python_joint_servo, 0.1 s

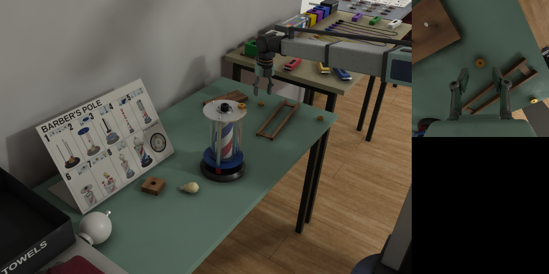R joints 106 80 197 197 0 -80 24, -185 -809 71, 0 -1 -100, -76 65 0, 50. Torso joints 695. Base. Camera 1225 -81 893, -67 -49 -56, -59 80 0
arm.servo_j([1.853, 1.398, 0.197, 0.197, -0.003, -1.392, 0.422])
arm.gripper.move(0.050)
torso.move(0.695)
base.move(0.000, 0.000, 0.000)

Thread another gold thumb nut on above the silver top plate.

arm.servo_j([1.853, 1.388, 0.198, 0.198, -0.002, -1.382, 0.422])
